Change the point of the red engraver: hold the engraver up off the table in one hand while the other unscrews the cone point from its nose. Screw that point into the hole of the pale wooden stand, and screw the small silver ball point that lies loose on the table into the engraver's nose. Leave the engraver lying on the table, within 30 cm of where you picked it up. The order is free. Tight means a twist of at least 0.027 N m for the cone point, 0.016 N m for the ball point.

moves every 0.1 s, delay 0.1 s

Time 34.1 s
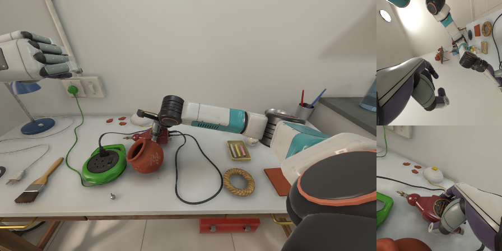C535 R468595370463593495489501599067t516511623i521594622m504592623r488600621l472599600e570563335 L443525335542531585410526535012t517474604i518431605m506464587r491468578l481468570e398536229

R501452501500499501500e498483507 L515515515501508513500
R502452501500496503500e502481506 L515516514502509513500
R503453501500492505500e508481503 L514515512502509513500
R504460501499489507500e514483500 L511512508501509514500
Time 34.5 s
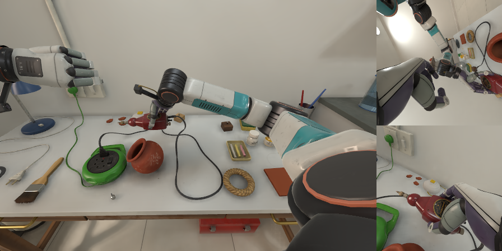C535 R468577370460592494485500599067t516512623i521594622m504592623r488599621l472599600e570558337 L449532341546537581412510546012t517474604i518431605m506464587r491468578l481468570e403533237

R505472502499487510500e520483496 L508507502501510514500
R505482502499485511500 L507508501501509512500
R506487502499485511500 L509509506501507510500
R506489503499485511500 L510510509501504507500
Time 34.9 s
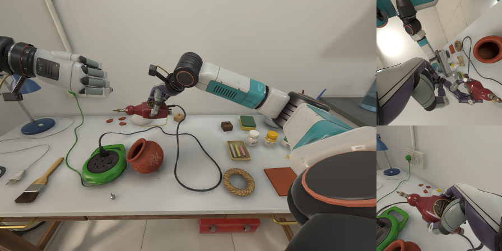C535 R470566371450585483465498594067t516512623i521594622m504592623r489599621l472599600e578551335 L453536343549545575419493558012t517474604i518431605m506464587r491468578l481468570e409528245

R505489503499485511500 L509507510
R505489503499485510500 L505504507500500501500
R505489503499485510500
R505489503499486511500 L501500499
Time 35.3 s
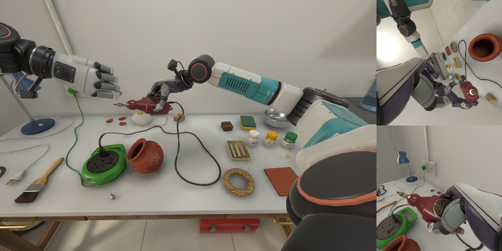C535 R472562372443576469445493583067t515512623i521594622m504592623r489599621l472599600e585547332 L456539347549547574421489560012t517474604i518431605m506464587r491468578l481468570e414527250

R505489502499486511500
R504490502499486510500
R503491502499487509500
R502492501500490507500
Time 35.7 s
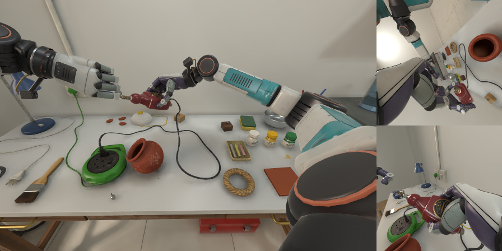C535 R473558372440566455430484570067t515511623i521594622m504592623r489600621l472599600e585550332 L456540346549547574421489560012t517474604i518431605m506464587r491468578l481468570e414527250

R502493500500493505500
R502495499500495503500
hold
Rr499500500
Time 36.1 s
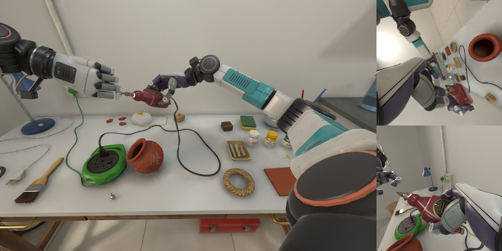C535 R474556373440562449425480563067t515511623i521594622m504592623r489600621l472599600e582555332 L456540346549547574421489560012t517474604i518431605m506464587r491468578l481468570e414527250

hold
hold
L503503505
L505506510
L508508513
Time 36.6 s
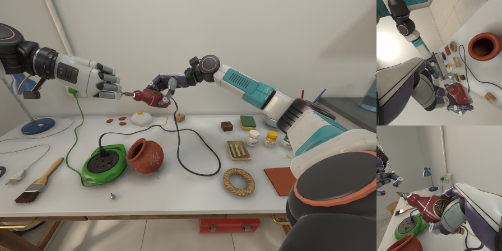C535 R474556373441562449425480563067t515511623i521594622m504592623r488600621l472599600e582555332 L457541348549547574421489560012t517474604i518431605m506464587r491468578l481468570e415528251

R501498500 L508508513
L508507511e513497511
L506505508e509494507
L503502504
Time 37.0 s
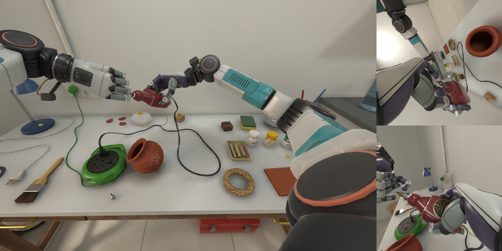C535 R474556373441562449425480563067t515511623i521594622m504592623r488600621l472599600e582555332 L460544354549547574421489560012t517474604i518431605m506464587r491468578l481468570e422527257

hold
hold
Ri499478501l500499501
Lt500498500i500501500
Lt500495500i500504500
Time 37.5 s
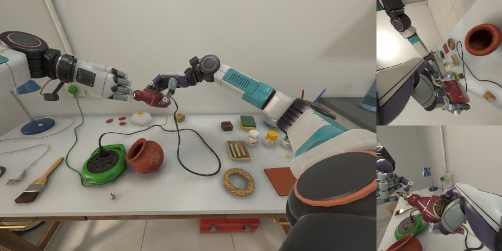C535 R474556373441562449425480563067t515511623i521594622m504592623r488600621l472599600e582555332 L460544354549547574421489560012t517474604i518431605m506464587r491468578l481468570e422527257

Rt505548481r500497501l501497501
Li500504500
Lt500498500i500505500
Rr500499500l500501500 Li501505499
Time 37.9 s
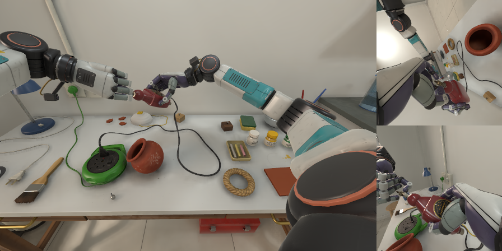C535 R474556373441562449425480563066t515511623i520593622m504592623r488599621l472598600e582555332 L460544354549547574421489560005t517470604i518435605m506464587r491468578l481468570e422527257

Lt500498500i501505499
Lt500497500i501505499
Ri500480502l501498501 Lt500497500i500505499
Rl501496502 Lt500497500i499500500
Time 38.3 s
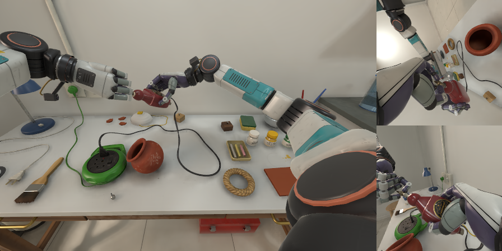C535 R474556373440562449425480563066t516511623i520593622m504592623r488598621l471599600e582555332 L460544354549547574421489560000t517467604i519441604m506464587r491468578l481468570e422527257

Lt500497500i500499500
Lt501498498i501504498m500500499r500501499l501500500
Lt501495496i502509495m500502496r500501496l502500497
Lt501492495i502512493l502501496
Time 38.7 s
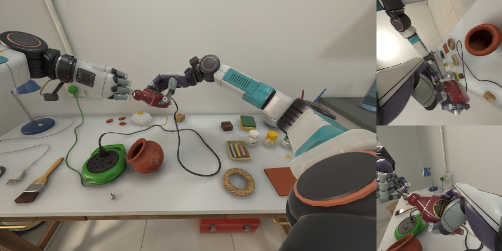C535 R474556373440562449425480563067t516511623i520594622m504591623r488598621l472598601e582555332 L460544354549547574420489560000t517464604i519441604m506464587r491468578l481468570e422527257

Lt501491495m500502496r500501496
Lt501489495i502511493m500502496r500501496l502501496
Lt501489494m500502496r500501496l502500496
Li502512493m500501496r500501496l501500496
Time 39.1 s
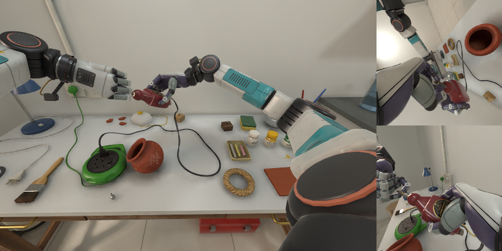C535 R474556373440562449425480563067t517511623i520594622m504591623r488598621l472597601e582555332 L460544354549547574420489560000t518464604i519443603m507466582r492470574l483469566e422527257

Li501512492m500501496r500501496l501501496
L501499499499500500500m500501496r500501496l500501496
Rt502548481r500499500l501497501 L501499499497498496500m500501496r500501496
L501499500494495492500m500501496r500501496l500499498e497501496
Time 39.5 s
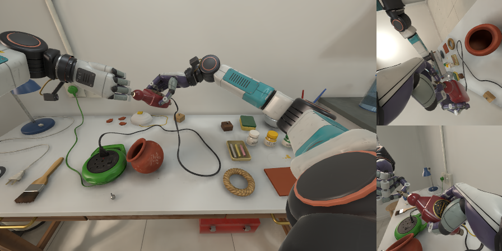C535 R474556373440562449425480563067t516511623i520594622m504591623r488598621l472597601e582555332 L460544354549547574420490559000t518463604i520443604m507468576r492471569l483470560e422527257

L500500500491492487500m500500496r500500496
Rt503549482r500499500l500502499 L499499500489489483500
L499499499488488481500m500499498r500500497l501499499
L499499499488488481500m500499498r500500497
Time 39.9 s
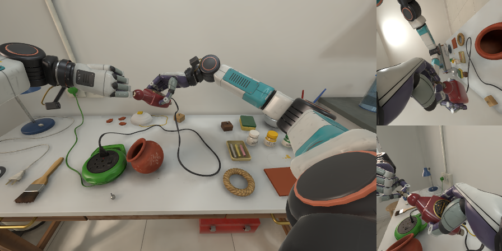C535 R474556373440562449425480563067t516510622i520594622m503591623r488597621l472596601e582555332 L460545355549547573414512549000t516463604i520443604m507468572r492471566l483469558e419530255

Rt502548483m501480497r500499500l500502499 L500499499487488481500
L500499499488489481500
L499499500491491485500
L499499500493493489500
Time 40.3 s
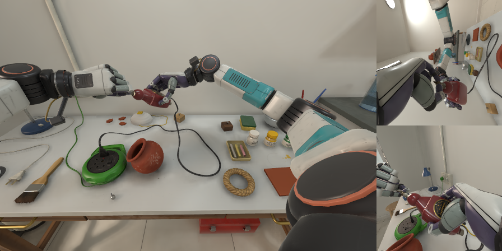C535 R474556373440562449425480563067t516511622i520594622m503591623r488596621l472599600e582554332 L460544354549547573415544528000t516463604i520443604m507467570r492471564l483469556e414537250

L501499499
L501500499499499498500
L500499499t504490493
hold
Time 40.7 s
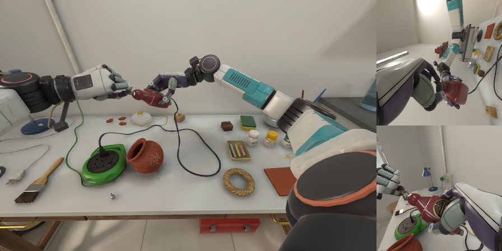C535 R474556373440562449425480563067t516511623i520594622m503591623r488596621l472600599e582554332 L460545355549547574418554519000t516463604i520443604m507467570r492471564l483469556e412540247

hold
Rt501548482i501480502r500499500
L501499499498498496500
L501499499493493489500
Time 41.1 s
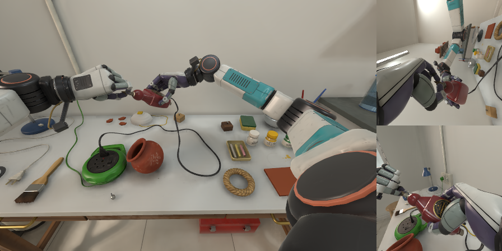C535 R474556373440562449425480563067t516511623i520594622m503591623r488596621l472600599e582554332 L460545355549547574418554519000t518463604i520443604m507467570r492471564l483469556e412540247

L500499499486487479500
L499499499480481470500
L499500499477478465500
L499500499476477464500
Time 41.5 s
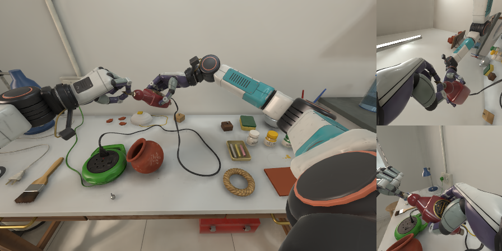C535 R474556373440562449425480563067t515511623i520594622m503592623r488596621l472600599e582554332 L460545355549547573443581485000t519463604i520443604m507467570r492471564l483469556e406549238

L500500499476477464500
L500500499477476464500
L499499499477476464500
L499500499476476464500
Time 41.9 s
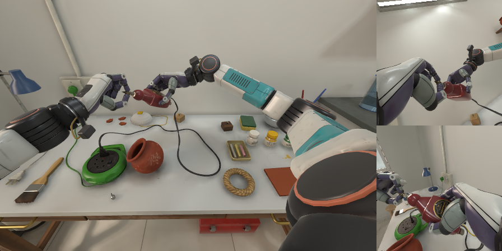C535 R474556373440562449425480563067t515511623i520594622m503592623r488596621l472600599e582555332 L460545354549547573504583444000t519463604i520443604m507467570r492471564l483469556e405557232

L500500499476476464500
L500500499476476465500
L500499500476476465500e522510522
L500499500476476464500
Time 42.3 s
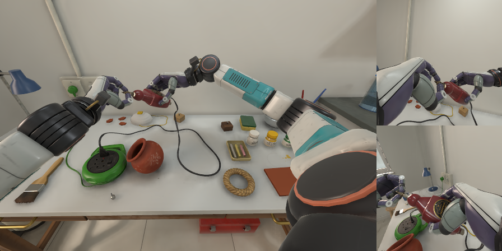C535 R474556373440562449425480563067t514511623i521594622m503592623r488596621l472600599e582554332 L460545354549547573563539433000t518463604i520443604m507467570r492471564l483469556e412564239

L500499499476476464500e526497529
L500499500475476465500
L501498500475477465500e516473528
L501499500475477465500e502454521
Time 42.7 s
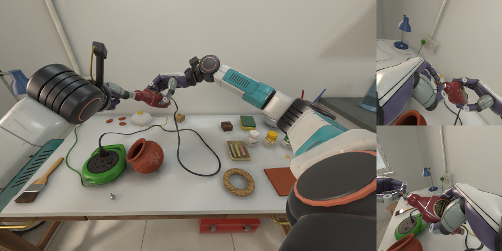C535 R474556373440562449425480563067t514511623i521594622m503592623r488596621l472600599e582555332 L460546354549546574587482453000t518463604i520443604m507467570r492471564l483469556e421564248

Rt504548482i500481502r499498500 L499498500478478470500e498452515
L499497499483483477500e499462509
L499498500489490485500e499476505
Rt505548482r500497500 L498498500495496494500
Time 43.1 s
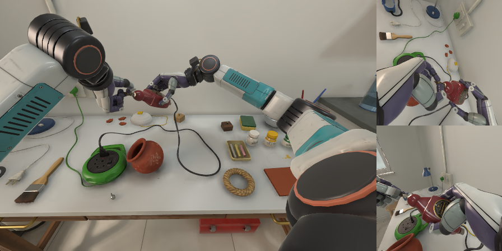C535 R474556373440562449425480563067t514511623i521594622m503592623r487596621l472600599e581555332 L460546353549547574575434492000t518463604i520443604m507467570r492471564l483469556e421547255

hold
hold
hold
hold
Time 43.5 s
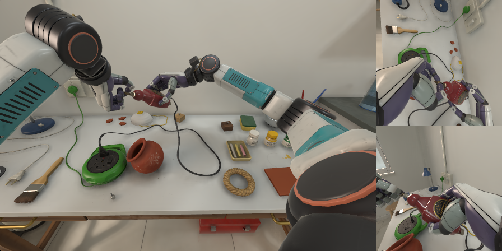C535 R474556373440562449425480563067t515511623i520594622m503592623r487594621l472600599e582555332 L460545353549547573571430498000t518463604i520443604m507467570r492471564l483469556e421544255

Lt501492495i501509494
L500499499500499500500t500497498i500503498r500500499
Rr500497500 Lt500501500i501500500r500500499
L500499499500500500500i501500500r499500500
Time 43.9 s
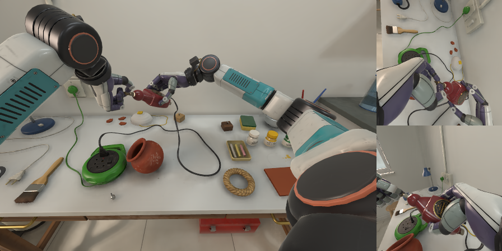C535 R474556373440562449425480563067t515511623i521594622m503592623r487594621l472600599e582555332 L460545354548547574571430498000t518463604i519442604m507467570r492471564l483469556e421544255

Lt500502500i501500500r499500500
Li500499500r500500499
Rr500496500 Lt500504501i499497500r500500499
Lt500506500i498492500m500500505r500500503l500501504
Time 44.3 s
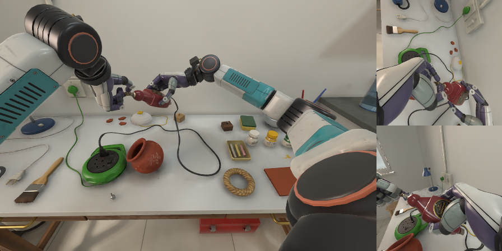C535 R474556373440562449425480563067t514511623i521594622m503592623r487594620l472600599e582555332 L460545353549547573571430498000t518466604i519440605m507467570r492471565l483469556e421544255

Lt500508501i498492501m500498509r500499507l499500505
Rr500495500 Lt500505500m500498509r500499505l499499510
Lt500502499m500498506r500499503l500499508
Lm500498505r499499503l500499505
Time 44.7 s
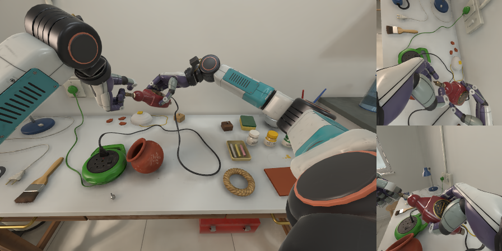C535 R474556373441562449425480563067t514511623i521594622m503592623r487593620l472600599e582555332 L460545353549547573571430498009t518473605i518432606m507466579r492470571l482469565e421544255

Rr500494501 L501499500501501501500m500499503r499499503
L501499500505505508500m500499503r499499503l500499502e490491493
L500500499511510516500m500499503r500499503l500499502e483489487
L498500499518516525500m499499504r500499503l500499502
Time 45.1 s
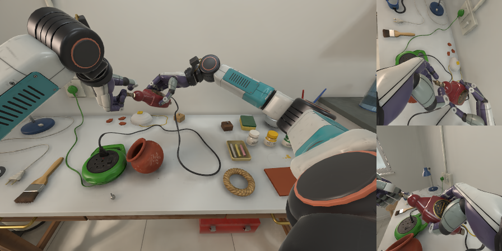C535 R474556373440562449425480563067t515511623i521594622m503592623r487593620l472600599e582555332 L460545354548548574577437490009t518473604i518432606m507465582r491469575l482468567e420542254

L498500500522521532500m499499504
L498500500524523536500r500500502l500500503e478505477
L498499500525524536500
L499498499525524536500m500500501l500500501e481507476
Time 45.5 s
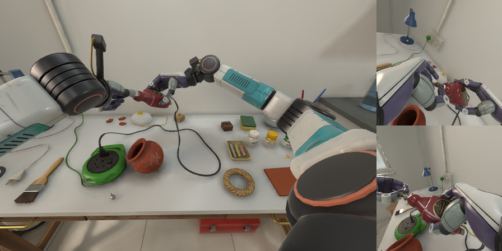C535 R474556373440562449425480563067t515511623i521594622m503592623r487593620l472600599e582555332 L459546354548547574586489451010t518473604i518432606m506464586r492469578l482467569e411543246

L499499499525524536500l501500501
L499499500525524535500
L499499500525524535500
Rt505549481i499482501 L499498501525523535500
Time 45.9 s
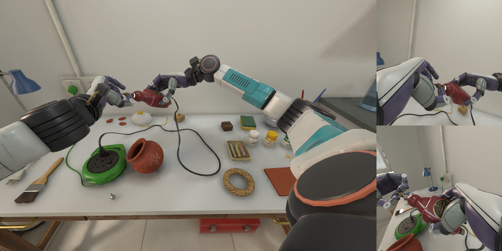C535 R474556373441562449425480563067t514511623i521594622m503591623r487593620l472600599e582555332 L459545354549547573544559432010t518473604i518432606m506464587r492469579l482468570e403548234

L500497501525523535500
L500497501525524536500
L500499500525524536500
L500499500525524535500
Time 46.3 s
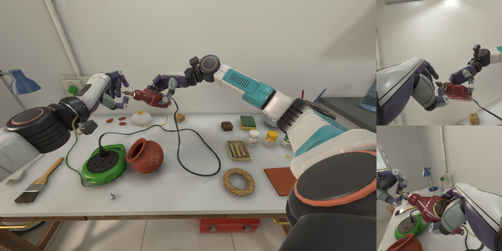C535 R474556373441562449425480563066t515511623i519593622m503592623r487593620l472600599e582555332 L459545355549548573488587451010t518473604i518432606m506464587r492469579l482468570e404553233

L501498500524524535500
L501497500524524536500
L502497499525524536500
L502498498524524536500
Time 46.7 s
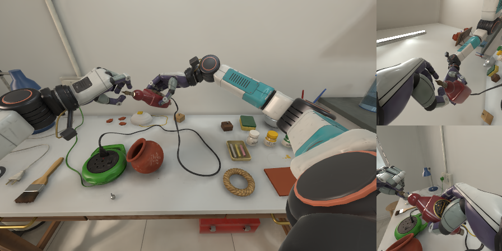C535 R474556373441562449425480563066t515511623i519593622m503592623r486593620l472600599e582555332 L459544355549548573432573498010t518473604i518432606m506464587r492469579l482468570e410553242

L502498498524524536500
L503498498524524536500
L503498498523523535500e519452519
Rt503548482i501483502m502478497r501493501 L502498498519519529500e515454513
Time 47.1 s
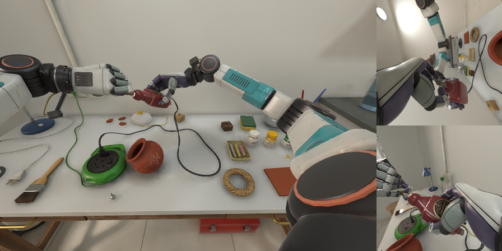C535 R474556373441562449425480563066t515511623i519593622m503592623r486593620l472600599e582555332 L460544355549547573413520545010t518473604i518432606m506464587r492469579l482468570e419540254

L500497498514513521500e510467508
L501499499507507511500
hold
hold
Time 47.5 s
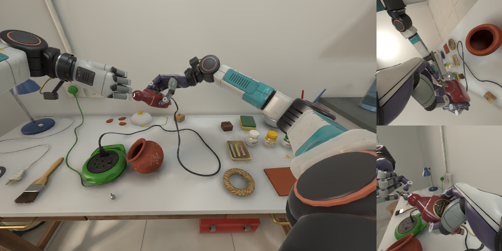C535 R474556373441562449425480563067t515511623i520594622m504592623r487593620l472600599e582555332 L460544354549547573421489560010t518473604i518432606m506464587r492469579l482468570e423525257

hold
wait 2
L501500500
L501501500
L501501500
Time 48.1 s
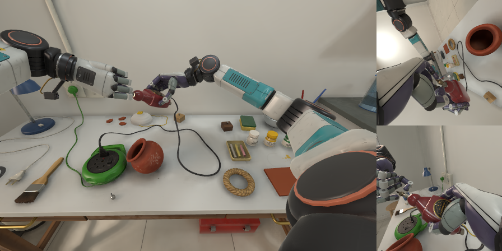C535 R474556373441562449425480563067t515511623i520594622m504592623r487593620l472600599e582555332 L460544355549548573421490560010t518473604i518432606m506464587r492469579l482468570e424525258

hold
hold
Lt499498500i500502499
Lt500495500i501505499
hold
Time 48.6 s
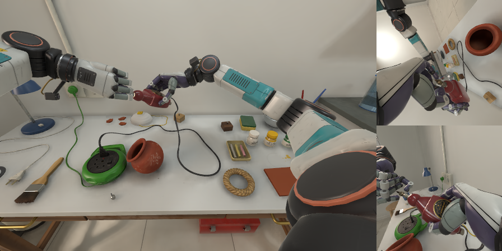C535 R474556373441562449425480563067t515511623i520594622m504592623r487593620l472600599e582555332 L460544355549548573421490560009t518472604i518433605m506464587r492469579l482468570e424526258

Li501505499
Lt500498500i501505499
Li500505499
Lt499498500i500505499
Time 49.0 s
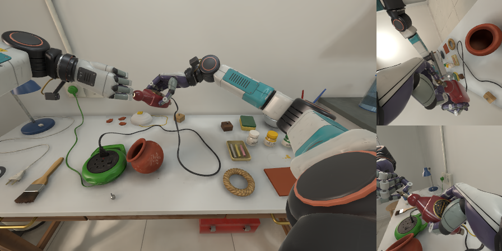C535 R474556373441562449425480563067t515511623i520594622m504592623r487593620l472600599e582555332 L460544355549548573421490560001t518467604i519439604m506464587r492469579l482468570e424526258

Lt500497500i500502500
Lt500496500i500499500
Lt500496500
Lt500498500i500501499
Lt500499499i500505498m500500499r500500498l500500499
Lt500499498i501506497m501502496r500501496l501501497
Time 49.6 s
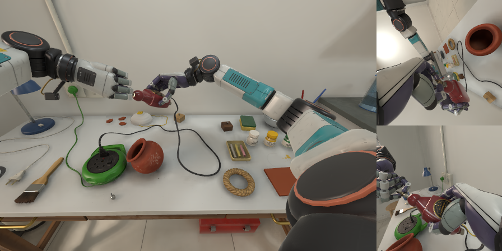C535 R474556373441562449425480563067t515511623i520594622m504592623r487593620l472600599e582555332 L460544355549548573421490560000t517463604i519440604m506464587r492469579l482468570e424526258

Ll501501496
Rt502548481r501493501 Lt501496498i501505498m500502496r500501496l502501496
Lm500502496r500501496l502501496
Lm500502496r500501496l501500496
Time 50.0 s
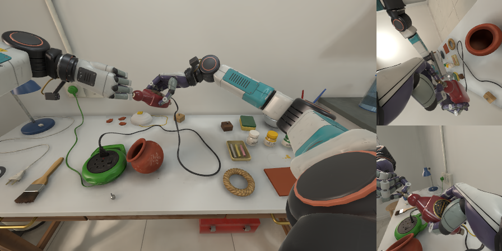C535 R474556373440562449425480563067t515511623i520594622m504592623r487593620l472600599e582555332 L460544355549548573421490560000t518464603i519442604m507466583r492470575l483469566e424526258

Lm500501496r500501496l501501496
Lt500496498i501505497m500501496r500501496l501501496
L500499499499499499500m500501496r500501496l501500496
L500499500495495493500i501506497m500501496r500501496
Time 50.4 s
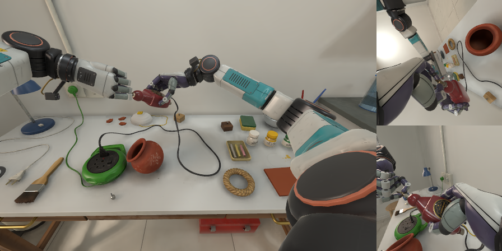C535 R474556373440562449425480563067t515511623i520594622m504592623r487594620l472600599e582555332 L460544355549548573421490560000t518463604i519442604m507467578r492471570l484470561e424526258

L500499500491491486500m500501496r500501496
L499500500485485477500t501495497m500500496r500500496l500500498e484512489
L498500500480480470500
L498500499478479467500i501507496m500500497r500500497
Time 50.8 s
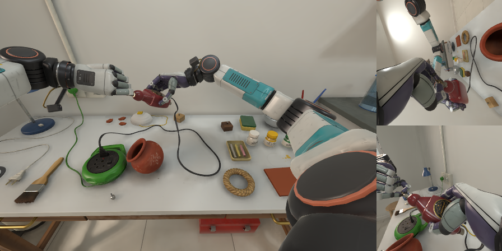C535 R474556373440562449425480563067t515511623i520594622m504592623r487594620l472600599e582555332 L460544355548548573413522543000t518463604i519442604m507468573r492472567l484470557e420529255

L498500499478479467500t500494497m500499498r500500497l500499500
L499500499477478467500t501493496i502508495m500499498
L499500499478478466500t501492496i502509495
L499500499479478466500
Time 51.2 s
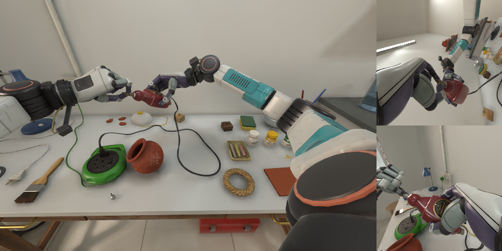C535 R474556373441562449425480563067t515511623i520594622m504592623r487594620l472600599e582555332 L459545355549549573430571499000t518463604i519442604m507467570r492472564l483469556e410540245

L499501499478478467500t500492495
L500501499478479467500
L500500499478478467500
L500501499478478467500
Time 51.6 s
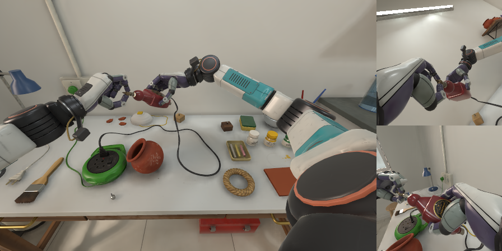C535 R474556373440562449425480563067t514511623i520594622m504592623r487594620l472600599e582555332 L459546355550548572480587456000t518463604i520443604m507467570r492472564l483469556e404550235

L500501499478478468500
L500501499478478468500
L500500499478478468500e515521509
L501500499477477467500e516513515
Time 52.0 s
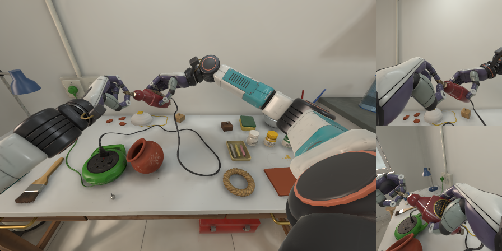C535 R474556373440562449425480563067t514511623i520594622m504592623r487594620l472600599e582555332 L459546355550548572539562432000t517463604i520443604m507467570r492472564l483469556e406560233

L501500499478478469500
L501499499482482475500
L501498500487487482500
L500498500494493491500
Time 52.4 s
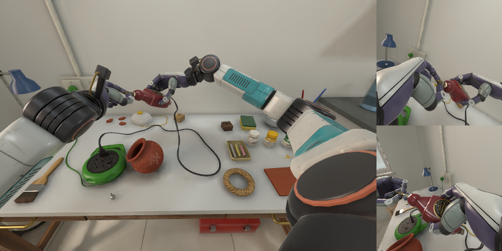C535 R474556373440562449425480563067t514511623i520594622m504592623r487594620l472600599e582555332 L459546354550548572576517437000t517463604i520443604m507467570r492472564l483469556e414565240

hold
L500498501500499500500
hold
L500499500
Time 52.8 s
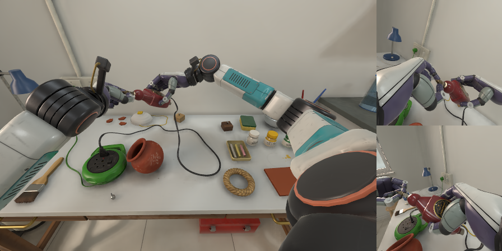C535 R474556373440562449425480563067t515511623i520594622m504592623r487594620l472600599e582555332 L460546354550547573579510440000t517463604i520443604m507467570r492472564l483469556e416565242

Rt504548482m500479497r501493501 Lt502494496i501506496e498496499
Lt500498499i500502499r500500499
Lt500501500i500499500r500500499
Lr499500500
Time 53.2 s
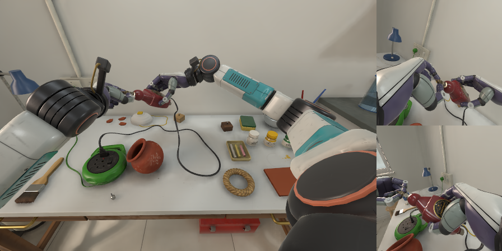C535 R474556373440562449425480563067t515511623i520594622m503592623r487594621l472600599e582555332 L459547354549547573579510440000t517463604i520442604m507467570r492472564l483469556e415564242

Lt500501500r499500500
Lt500502500i500499500r500500499
Lt500504501i500497500r501500500
Lt500508500i499492501m500500505r500500503l500501504
Lt500510501i498491501m500499510l500500504
